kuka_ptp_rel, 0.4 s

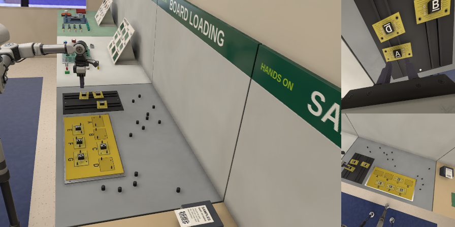R joints -45 92 84 100 87 96 -6, 753 -47 935, 0 0 -100, -76 -65 0, 35. Torso joints 626. Base. Camera -517 -1285 1729, 78 39 -48, 49 -87 9

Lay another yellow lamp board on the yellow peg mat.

PTP_REL {A1 0.99, A2 -1.99, A3 2.65, A4 -0.73, A5 2.46, A6 -2.26, A7 -0.02}
